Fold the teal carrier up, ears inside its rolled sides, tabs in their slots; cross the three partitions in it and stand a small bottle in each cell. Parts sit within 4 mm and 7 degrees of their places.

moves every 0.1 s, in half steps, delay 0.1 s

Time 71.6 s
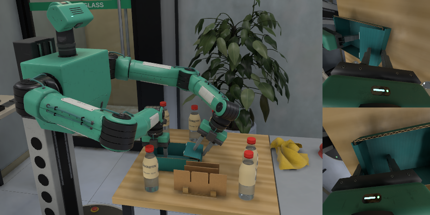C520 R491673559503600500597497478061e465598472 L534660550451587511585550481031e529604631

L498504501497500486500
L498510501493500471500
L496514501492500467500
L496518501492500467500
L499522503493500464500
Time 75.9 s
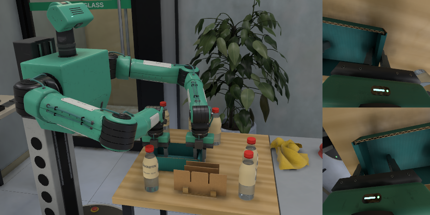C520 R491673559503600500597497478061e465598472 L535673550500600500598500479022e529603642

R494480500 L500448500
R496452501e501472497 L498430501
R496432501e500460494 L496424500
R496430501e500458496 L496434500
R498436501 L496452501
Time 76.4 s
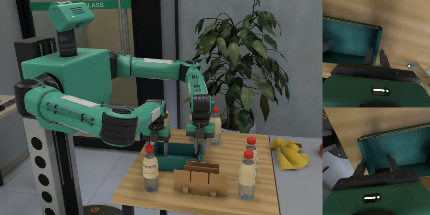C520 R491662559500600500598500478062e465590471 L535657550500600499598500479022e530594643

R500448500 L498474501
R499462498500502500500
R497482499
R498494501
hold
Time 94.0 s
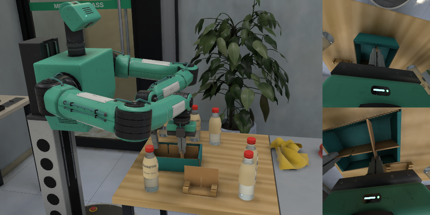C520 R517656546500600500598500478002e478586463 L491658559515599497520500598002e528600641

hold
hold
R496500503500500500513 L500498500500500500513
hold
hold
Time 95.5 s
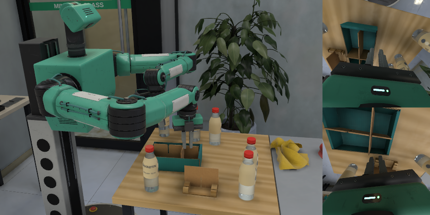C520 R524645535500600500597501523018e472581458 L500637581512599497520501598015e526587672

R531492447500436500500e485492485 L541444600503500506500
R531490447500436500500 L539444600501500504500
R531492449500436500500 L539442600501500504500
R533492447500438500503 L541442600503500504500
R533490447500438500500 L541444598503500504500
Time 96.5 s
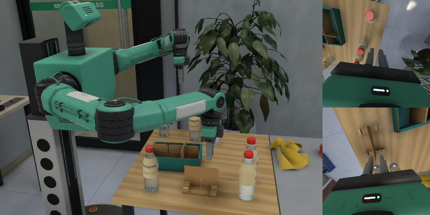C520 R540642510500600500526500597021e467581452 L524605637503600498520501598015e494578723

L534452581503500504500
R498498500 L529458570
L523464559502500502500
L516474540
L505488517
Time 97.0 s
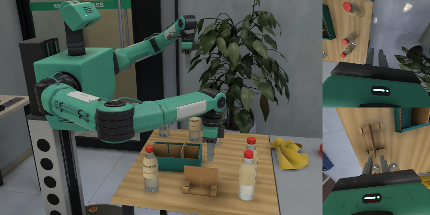C520 R540642510500600500525500597024e467581452 L532594657500600499521501598015e487578729

hold
hold
hold
L498498498
hold
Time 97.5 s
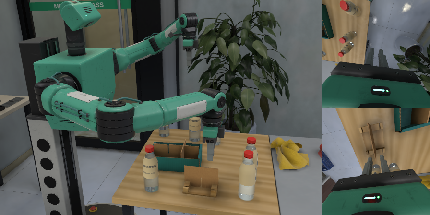C520 R540642510500600500525500597024e467581452 L533593659500600500521500598015e487578729

hold
hold
hold
R497500494 L497496496
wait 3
R497514494
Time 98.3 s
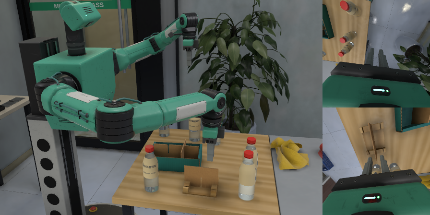C520 R540642509500600500525500597024e467581452 L533593658500600500521500598015e487578729

R498530490500500498500
R497538493
R498536498
R498532498
R498526500
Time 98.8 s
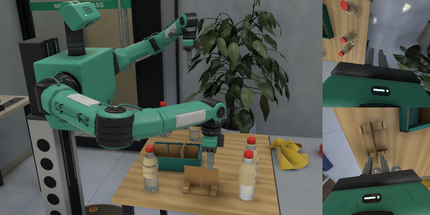C520 R540651508500600500525500597024e466585451 L533593658500600500521500598015e487578729

R498524500
R496522499500500500476
R498512498
hold
hold
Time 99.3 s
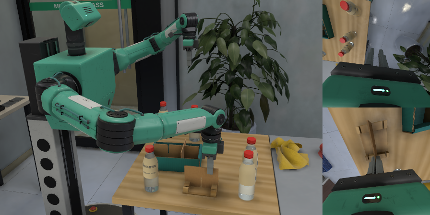C520 R540656508500600500526500597002e467588452 L533593658500600500521500598015e487578729

R498496500
R498478500
R496456501500502500500
R487442508500510500500
R477438521498522500500
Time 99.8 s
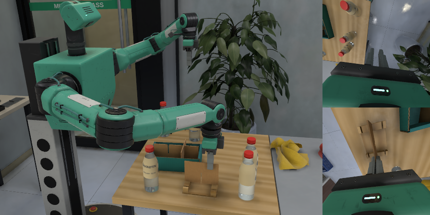C520 R539648509500600500529500596002e466584451 L533593658500600500521500598015e487578729

R468434535496536501500e505462507
R459434544498546500500
R454440547498550498500
R452450548496550499500
R452464550496550501500
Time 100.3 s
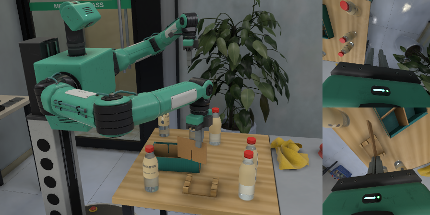C520 R528632521500600496565503576002e467575453 L533593658500600500521500598015e487578729

R452480548498550498500
R454490547498550498500e513482516
R454494547498550498500
R452496548497550496500
R452496548497550496500
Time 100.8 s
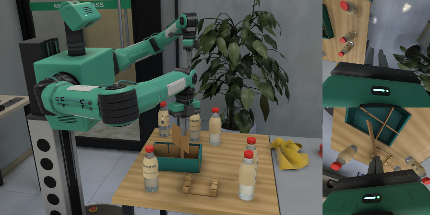C520 R517629533499600494591504541002e469571456 L533593658500600500521500598015e487578729

R452494548496550499500
R454494547496550499500
R454496547497550496500
R454498545497548494500e520480531
R464506533497538496500 Le500496500
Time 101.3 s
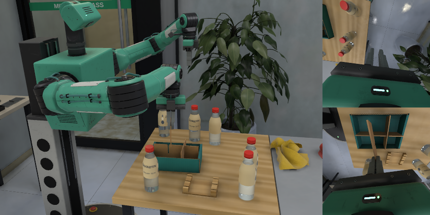C520 R503628548498600490599501490002e476565465 L533593658500600500521500598015e487578729

R477514521498524498500
R487510508500512500500
hold
hold
hold
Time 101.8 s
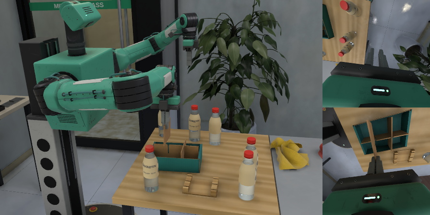C520 R500630551497599490598501478002e478565467 L533593658500600500521500598015e487577729

hold
R502506500500496498500
R506512501500492498500
R504518501
R500524500
R498526498
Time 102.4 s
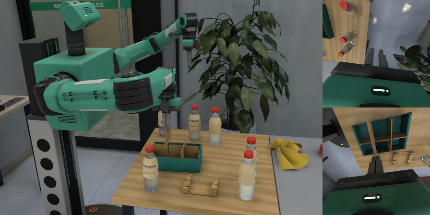C520 R501633551498599490598500482002e479567468 L533593658500600500521500598015e487577729

R496524499
R496522501
R498518502
R498514502
R498514502
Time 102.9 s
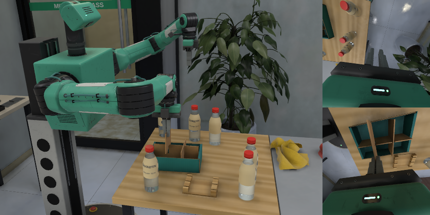C520 R501640552498599490598500482002e480571468 L533593658500600500521500598015e487577729

R498516500502498498500
R497516496506498499500
R494518491510500498500
R495520487512502498500
R496524489510500498500
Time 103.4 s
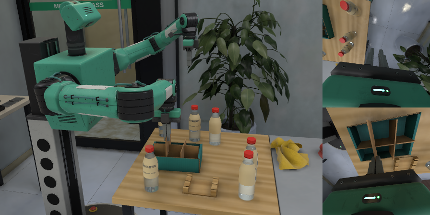C520 R501645551500600495598499482002e478576464 L533593658500600500521500598015e487577729

R497528493508500499500
R497530496
R498530500502500500500
R498526502
R496522501
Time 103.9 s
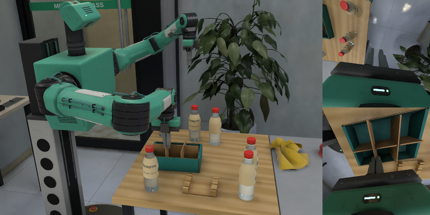C520 R501653550500600500598500482002e477582462 L533593658500600500521500598015e487577729

R496514501
R498508500
hold
R498500498
hold
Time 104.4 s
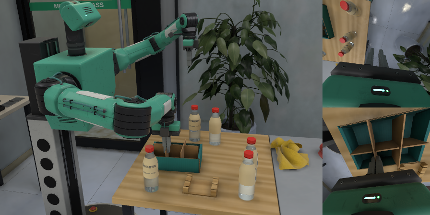C520 R501657550500600500598500482002e477583463 L533593658500600500521500598015e487577729

hold
R498498498500500500513
hold
hold
hold
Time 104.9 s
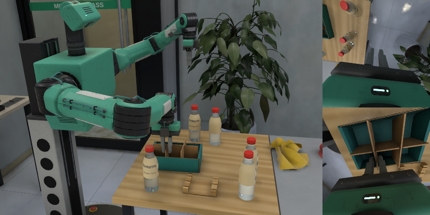C520 R501657550500600500598500482015e477583462 L533593658500600500521500598015e487577729

R498486498e500486502
R498466498
R494448491
R489438472
R480432447500500500505
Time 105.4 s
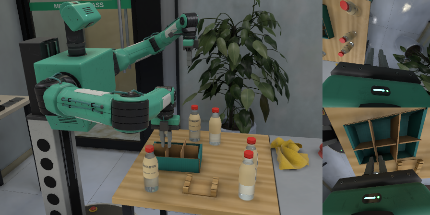C520 R500646548500600500598500482015e474577459 L533593658500600500521500598015e487577729

R467430421
R460430408500500500512
R459430404500500502500e402474431
R463436411500500502511e403478441
R469448422e411488450
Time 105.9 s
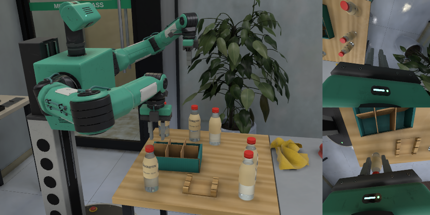C520 R490628524501600500598500482043e449569441 L533593658500600500521500598015e487577729

R474466436500500502509
R478488449
R486500468498500500504
R493502487
hold
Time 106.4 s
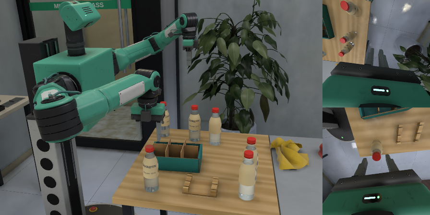C520 R486624512500600500598500482056e435570434 L533593658500600500521500598015e487577729

hold
hold
hold
R498512498
R497524496
R497528494
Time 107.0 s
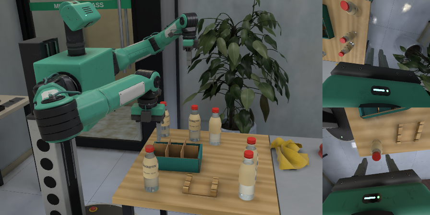C520 R486626512500600500598500482056e436571434 L533593658500600500521500598015e487577729

R497528496
R495528497
R497524496
R498514498502500500500
hold
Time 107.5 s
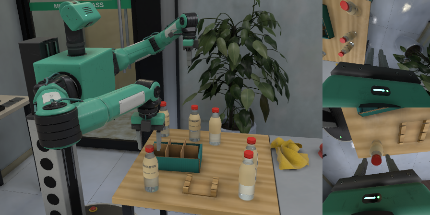C520 R486633511500600500598500482056e435575433 L533593658500600500521500598015e487577729

hold
R498498500500500500470
hold
hold
hold
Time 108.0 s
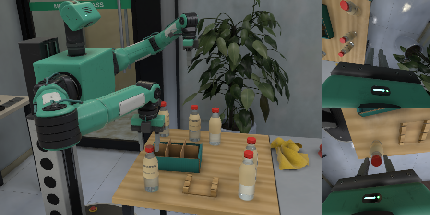C520 R486634511500600500598500482030e435575433 L533593658500600500521500598015e487577729

R498494500
R498474502
R500452510500502498494e507474507
R504438534e532460520
R511430557
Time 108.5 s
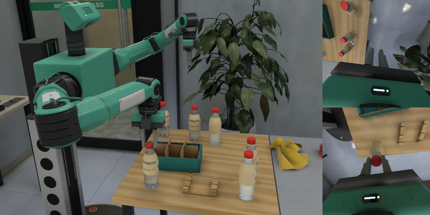C520 R486629512500600500598500482030e435572434 L533593658500600500521500598015e487577729

R516430574
R516436583 L498500500
R514440585e575450561
R514444585e569450566
R514460583e566460569
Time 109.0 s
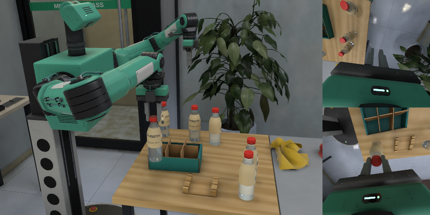C520 R490610535500600500598500482030e458556450 L533593658500600500521500598015e487577729

R513478579e561472566
R510494561500500500500
R506504542
R501506518
R498500502
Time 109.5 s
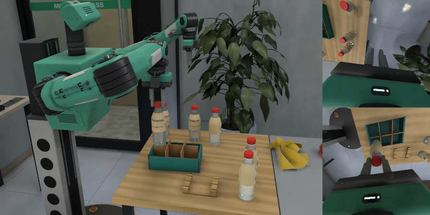C520 R493607552499600500598500482030e469552462 L533593658500600500521500598015e487577729

hold
hold
hold
R494504501
R490512502
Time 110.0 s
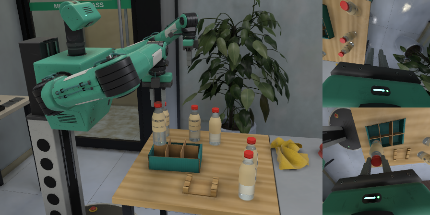C520 R493607552500600500598500482030e469553462 L533593658500600500521500598015e487577729

R490516502500498500500
R494520499
R496522499
R498526498
R498538498
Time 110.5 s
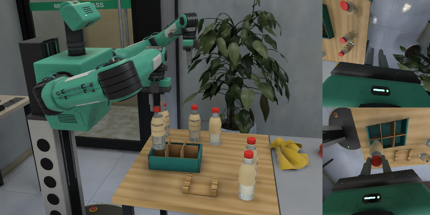C520 R492613553500600500598500483030e471556462 L533593658500600500521500598015e487577729

R495548497e509524502
R495552497e509524502
R496552499e511526502
R496542499
R496532499
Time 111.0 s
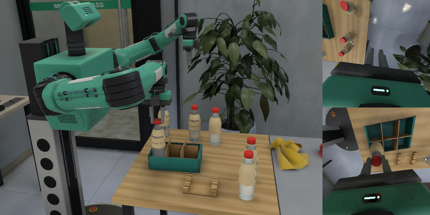C520 R492628553500600500598500482030e473563462 L533593658500600500521500598015e487577729

R498524498
R498516498
R498506498
hold
hold
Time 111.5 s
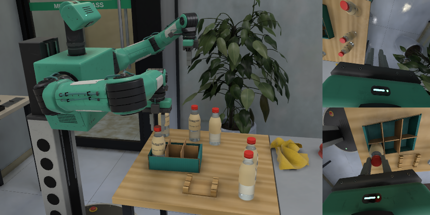C520 R492633553499600500598500482030e474565462 L533593658500600500521500598015e487577729

R498496498
hold
hold
hold
R498498498500500500514
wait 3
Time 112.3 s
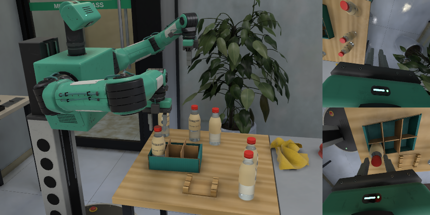C520 R492633553499600500598501482044e474565462 L533593658500600500521500598015e487577729

R498492498
R496472499
R505456505
R526458520
R552470539
R580484558
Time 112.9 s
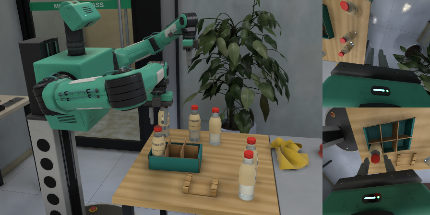C520 R497625556499600500598501482044e477561467 L532593658500600500521500598015e487577729

R596498569498500498503e556500583
R602502575e553500590
R600500575
R599500573
R601500573502500498504
